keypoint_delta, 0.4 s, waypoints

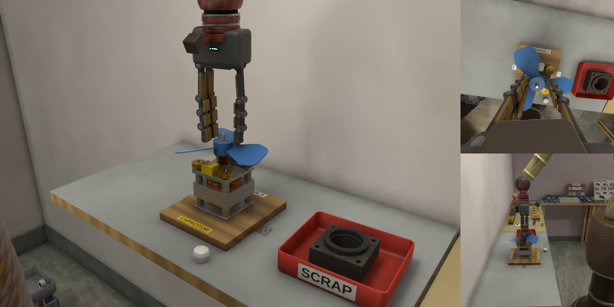R -15 247 709, 0 100 0, 88 -1 -47, 46. Camera 422, -1 38 92, 100 1 0

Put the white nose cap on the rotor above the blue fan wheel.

R487469452508500501492500499
